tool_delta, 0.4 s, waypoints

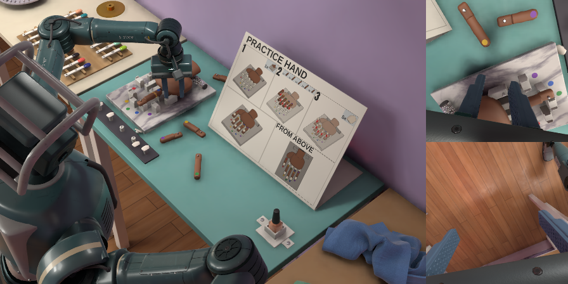R -110 1095 304, 0 100 0, -41 0 91, 110. L -146 1167 1340, -1 100 0, -100 -1 -4, 33. Base. Camera 2045, -2 72 70, 100 3 0

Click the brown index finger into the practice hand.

R500500500 L540468525500500431503 B500500500
